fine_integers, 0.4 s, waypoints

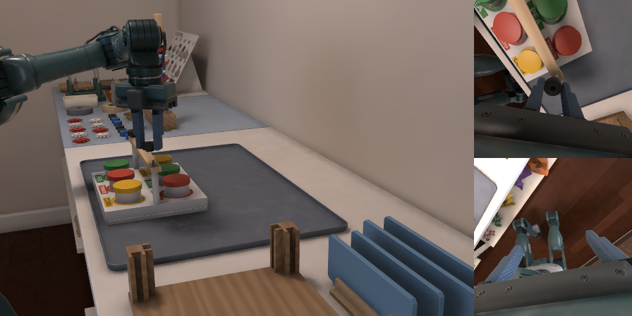R 269 -175 296, -1 0 -100, 0 -100 0, 110. L 396 253 162, -1 1 -100, 100 -9 -1, 29. Base. Camera 860 -733 448, -26 92 -29, 96 27 -2
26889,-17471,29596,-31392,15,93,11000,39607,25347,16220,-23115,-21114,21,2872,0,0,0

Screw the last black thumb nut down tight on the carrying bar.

26882,-17458,29601,-31395,12,89,11000,40054,25529,15938,-23137,-21088,18,1912,6,11,0
